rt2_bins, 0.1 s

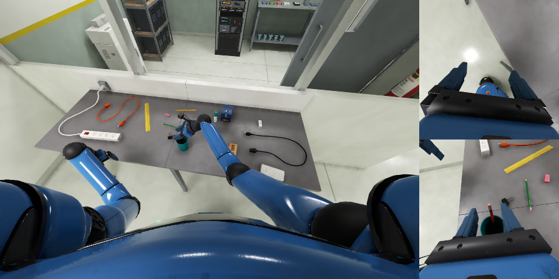R 594 192 153, 11 77 -63, 99 -14 0, 52. L 421 566 121, 18 11 -98, 62 -79 2, 94. Camera 101 0 842, 55 -1 -84, -1 -100 0

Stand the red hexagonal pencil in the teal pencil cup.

0 127 121 144 128 128 128 114 128 128 128 128 128 128 0
